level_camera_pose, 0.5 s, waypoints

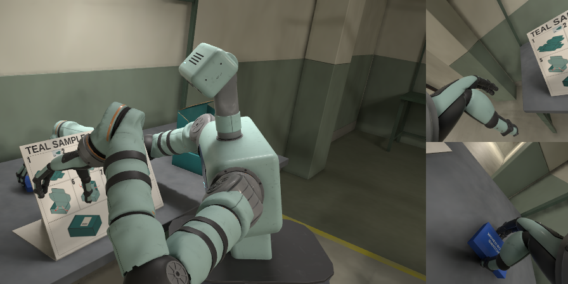R -521 640 1235, -11 99 9, -81 -4 -58, 49, tips 13 9 105, 18 70 105, 3 71 105. L -240 390 717, -7 99 14, 100 6 2, 75, tips 13 5 104, 18 -83 106, 3 -83 106. Base. Camera 1441, 4 32 95, 99 -14 0
R370660559489599509419496442049t500500500i500500500m500500500 L440597429493599514600506502075t500500500i500500500m500500500 B500500500

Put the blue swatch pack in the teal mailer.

R378649570489599509418496443034t502530493i499481497m501487497
